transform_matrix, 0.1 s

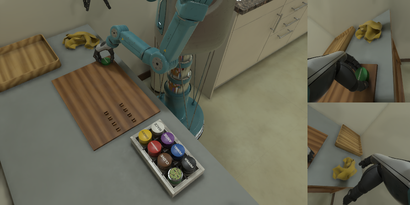R 429 -228 209, 0 0 -100, 100 0 0, 96, tips 15 -12 123, 21 106 124, 4 106 125. L 415 -19 24, 0 0 -100, -96 27 0, 44, tips 15 -17 124, 21 -76 125, 3 -77 125. Base. Camera 266 938 841, -7 -61 -79, -99 12 0
right matrix: 0.000 1.000 0.000 0.429 1.000 0.000 0.000 -0.228 0.000 0.000 -1.000 0.209; gripper: 0.096; thumb: 0.015 -0.012 0.123; index: 0.021 0.106 0.124; middle: 0.004 0.106 0.125
left matrix: -0.271 -0.963 -0.002 0.415 -0.963 0.271 0.000 -0.019 0.001 0.002 -1.000 0.024; gripper: 0.044; thumb: 0.015 -0.017 0.124; index: 0.021 -0.076 0.125; middle: 0.003 -0.077 0.125
base: 0.000 0.000 0.000

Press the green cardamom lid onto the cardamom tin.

left matrix: -0.273 -0.962 -0.002 0.414 -0.962 0.273 -0.002 -0.017 0.002 0.002 -1.000 0.031; gripper: 0.030; thumb: 0.016 -0.035 0.121; index: 0.020 -0.064 0.123; middle: 0.004 -0.070 0.124
